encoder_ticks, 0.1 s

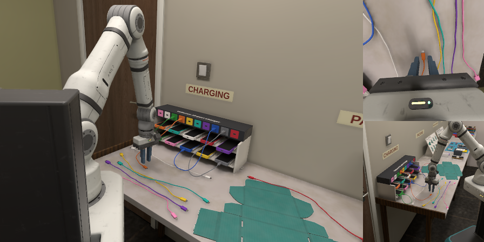R joints 33 37 125 -1 18 116, 411 -231 47, -1 0 -100, -52 85 0, 21. Torso joints 594. Base. Camera -480 -135 537, 91 -26 -31, -25 -97 7
2427,2469,3471,2041,2255,3366,21,594,0,0,2048

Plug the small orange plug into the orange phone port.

2418,2484,3463,2041,2248,3375,18,594,0,0,2048
